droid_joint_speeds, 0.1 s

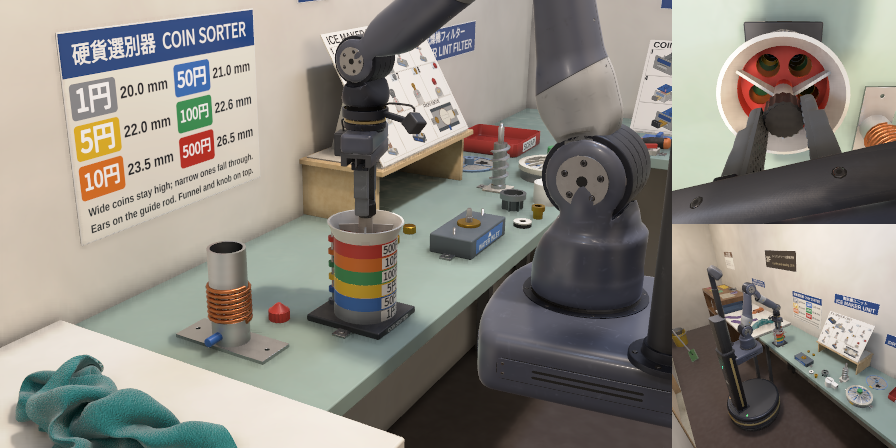R joints 7 21 107 0 52 -17, 405 -44 194, 0 0 -100, -17 99 0, 31. Torso joints 518. Base. Camera -88 1067 586, 41 -85 -33, -90 -44 -1

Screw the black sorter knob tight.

[0.00, -0.01, 0.01, 0.00, -0.02, 2.05, 1.00, 0.000, 0.000, 0.000, 0.00]
